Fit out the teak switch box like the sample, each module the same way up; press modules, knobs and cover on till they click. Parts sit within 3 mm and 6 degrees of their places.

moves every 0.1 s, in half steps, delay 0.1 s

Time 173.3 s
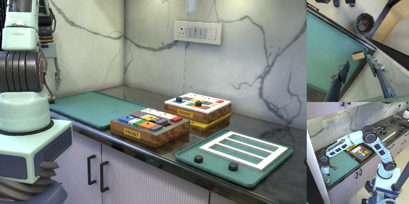C517 R387590586500600508400501490056e403475506

R498540498
R500530500
R500520500
R500510500
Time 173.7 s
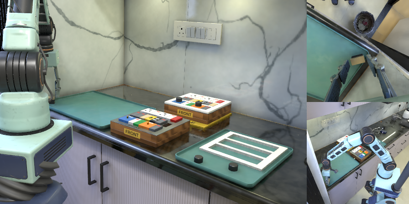C517 R387598586499600509400500490056e402477509

hold
hold
hold
R500500500500500500480
hold
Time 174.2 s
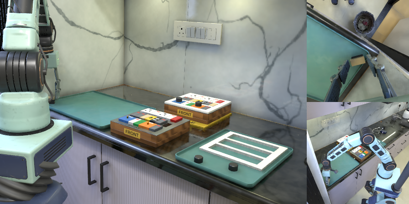C517 R387599586499600509400500490056e402478510

hold
hold
hold
hold
